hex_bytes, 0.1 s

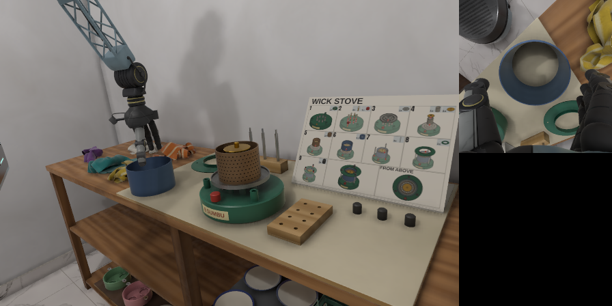R -334 276 1040, 0 100 -1, -11 1 99, 152, tips 0 -103 170, 30 101 172, 0 101 172, -30 102 172. Camera 419, -3 28 96, 99 12 0

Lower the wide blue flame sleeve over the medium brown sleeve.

7FE803819800800800000800800800800800800800800800800800800
